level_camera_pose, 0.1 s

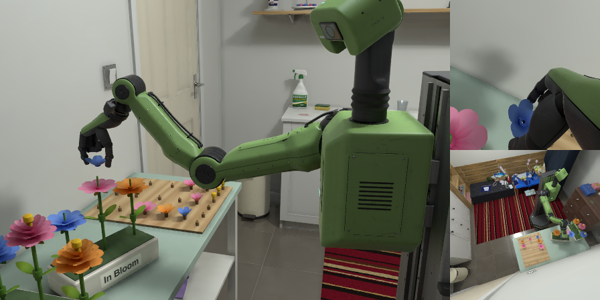R -349 357 1035, -1 100 -7, -93 1 37, 35, tips 15 12 125, 15 80 125, 7 43 72, -10 41 64. Base. Camera 643, 0 30 95, 100 1 0
R413589509499600493407501537035t500500500i500500500m500500500r500500500 B500500500

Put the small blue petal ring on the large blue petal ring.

R416586508497600494407500537033t500502500i500499500 B514500550
